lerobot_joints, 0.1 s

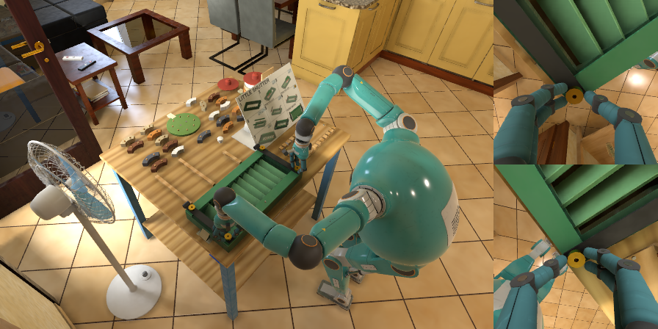R joints 147 35 -96 104 116 -72 128, 395 68 81, 0 0 -100, 82 -58 0, 25, tips 0 -22 146, 12 20 146, -12 21 146. L joints 70 113 -43 97 -71 85 -125, 441 514 81, 0 0 -100, -71 -71 0, 25, tips 0 21 145, 12 -20 146, -12 -20 146. Torso joints 339. Base. Camera 45 954 1122, 39 -55 -74, -82 -58 0
{"right_j1.pos": 147.2, "right_j2.pos": 34.8, "right_j3.pos": -95.8, "right_j4.pos": 104.0, "right_j5.pos": 115.5, "right_j6.pos": -71.6, "right_j7.pos": 128.2, "right_grip.pos": 20, "right_thumb_x.pos": 0.0, "right_thumb_y.pos": -21.8, "right_thumb_z.pos": 145.8, "right_index_x.pos": 11.5, "right_index_y.pos": 19.6, "right_index_z.pos": 145.8, "right_middle_x.pos": -11.5, "right_middle_y.pos": 20.5, "right_middle_z.pos": 146.1, "left_j1.pos": 70.2, "left_j2.pos": 113.3, "left_j3.pos": -42.8, "left_j4.pos": 96.8, "left_j5.pos": -70.8, "left_j6.pos": 85.2, "left_j7.pos": -124.7, "left_grip.pos": 19, "left_thumb_x.pos": 0.0, "left_thumb_y.pos": 21.5, "left_thumb_z.pos": 145.2, "left_index_x.pos": 11.5, "left_index_y.pos": -20.4, "left_index_z.pos": 146.4, "left_middle_x.pos": -11.5, "left_middle_y.pos": -19.9, "left_middle_z.pos": 146.0, "t1.pos": 338.9, "forward.pos": 0.0, "left.pos": 0.0, "turn_left.pos": 0.0}

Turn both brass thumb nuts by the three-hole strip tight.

{"right_j1.pos": 144.6, "right_j2.pos": 35.3, "right_j3.pos": -92.5, "right_j4.pos": 104.2, "right_j5.pos": 113.4, "right_j6.pos": -74.4, "right_j7.pos": 102.4, "right_grip.pos": 21, "right_thumb_x.pos": 0.0, "right_thumb_y.pos": -22.0, "right_thumb_z.pos": 145.8, "right_index_x.pos": 11.5, "right_index_y.pos": 21.6, "right_index_z.pos": 145.8, "right_middle_x.pos": -11.5, "right_middle_y.pos": 21.5, "right_middle_z.pos": 146.1, "left_j1.pos": 69.4, "left_j2.pos": 113.3, "left_j3.pos": -41.8, "left_j4.pos": 96.6, "left_j5.pos": -70.6, "left_j6.pos": 85.4, "left_j7.pos": -98.3, "left_grip.pos": 21, "left_thumb_x.pos": 0.0, "left_thumb_y.pos": 22.5, "left_thumb_z.pos": 145.2, "left_index_x.pos": 11.5, "left_index_y.pos": -20.7, "left_index_z.pos": 146.3, "left_middle_x.pos": -11.5, "left_middle_y.pos": -21.9, "left_middle_z.pos": 146.1, "t1.pos": 337.5, "forward.pos": 0.1, "left.pos": 0.1, "turn_left.pos": 0.0}
